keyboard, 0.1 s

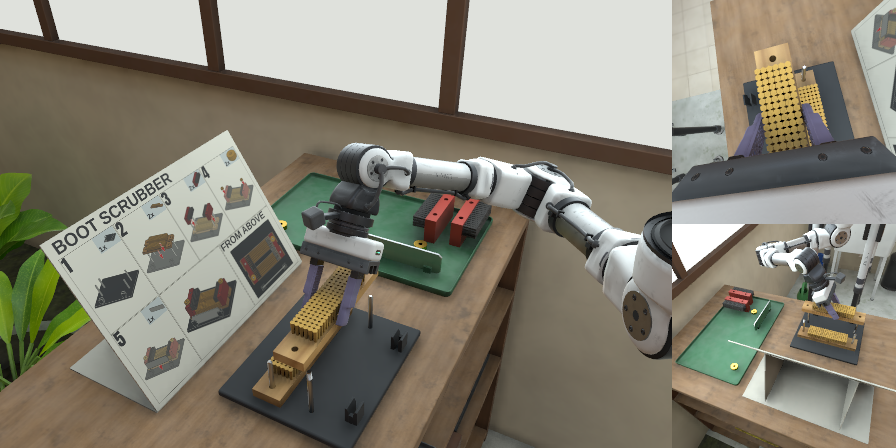R -27 594 659, -28 82 -50, -88 0 48, 49. Base. Camera 729, -1 55 83, 100 2 0

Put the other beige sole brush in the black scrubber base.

> d3 f5 s2 x10
